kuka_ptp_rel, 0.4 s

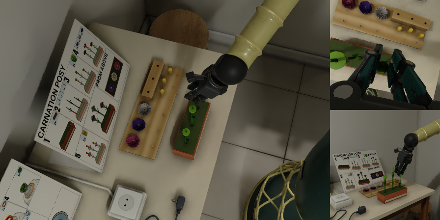R joints 154 37 46 132 -77 -58 80, 586 -117 169, 42 0 -91, -1 -100 0, 21. Torso joints 439. Base. Camera 451 449 1382, 16 -37 -92, -95 -30 -4

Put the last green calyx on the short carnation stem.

PTP_REL {A1 -1.13, A2 -0.46, A3 -0.93, A4 0.92, A5 -2.45, A6 1.33, A7 2.01}
GRIP(0.4)
